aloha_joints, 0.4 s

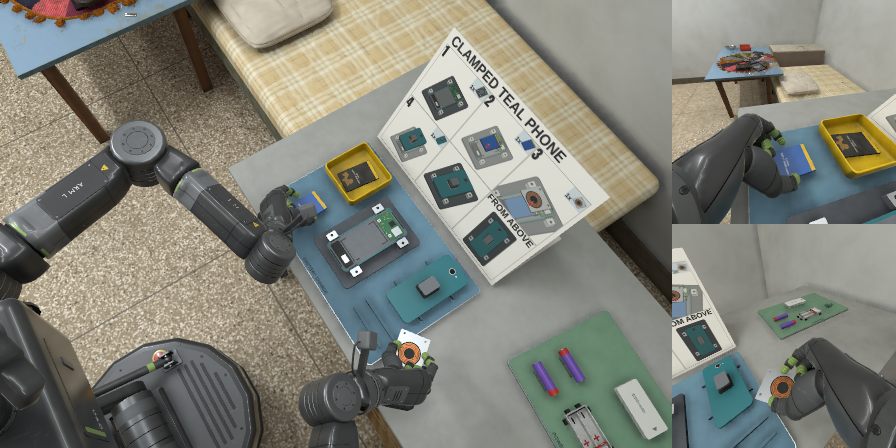R joints 107 54 -101 116 -140 76 -39, 598 -228 100, 52 36 -77, 57 -82 0, 25, tips 15 17 125, 15 69 126, 7 44 66, -10 42 59, -21 41 53. L joints 92 21 -93 95 41 -115 173, 594 146 36, 61 3 -79, 5 -100 0, 32, tips 15 -14 124, 15 -79 125, 7 -44 75, -10 -40 66, -21 -39 59. Torso joints 180. Base. Camera 413 -246 1013, 21 30 -93, 84 -54 1
[1.613, 0.366, -1.623, 1.665, 0.710, -2.014, 3.013, 0.33, 0.015, -0.014, 0.124, 0.015, -0.079, 0.125, 0.007, -0.044, 0.075, -0.010, -0.040, 0.066, -0.021, -0.039, 0.059, 1.872, 0.937, -1.761, 2.031, -2.449, 1.329, -0.681, 0.26, 0.015, 0.017, 0.125, 0.015, 0.069, 0.126, 0.007, 0.044, 0.066, -0.010, 0.042, 0.059, -0.021, 0.041, 0.053, 0.180, 0.000, 0.000, 0.000]

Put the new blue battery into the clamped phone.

[1.608, 0.366, -1.625, 1.666, 0.705, -2.012, 3.015, 0.26, 0.015, -0.019, 0.124, 0.015, -0.074, 0.125, 0.007, -0.044, 0.075, -0.010, -0.040, 0.065, -0.021, -0.039, 0.059, 1.872, 0.937, -1.762, 2.031, -2.450, 1.329, -0.681, 0.10, 0.015, 0.024, 0.124, 0.016, 0.062, 0.124, 0.007, 0.044, 0.066, -0.010, 0.042, 0.059, -0.021, 0.041, 0.053, 0.180, 0.000, 0.000, 0.000]
